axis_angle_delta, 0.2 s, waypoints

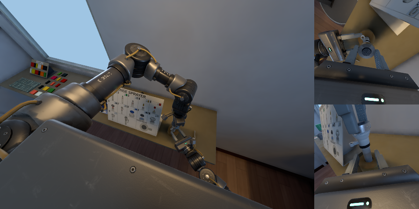R 411 -3 923, 69 70 -17, 71 -70 0, 46. L 429 14 1000, 0 0 -100, 90 44 0, 47. Camera 119 25 1605, 55 20 -81, 34 -94 0

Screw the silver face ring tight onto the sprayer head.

right position: -0.1 0.0 0.0; rotation: 0.13 0.47 0.88 0.4
left position: 0.0 0.0 -0.1; rotation: -0.12 -0.55 -0.83 0.1; gripper: 6.0
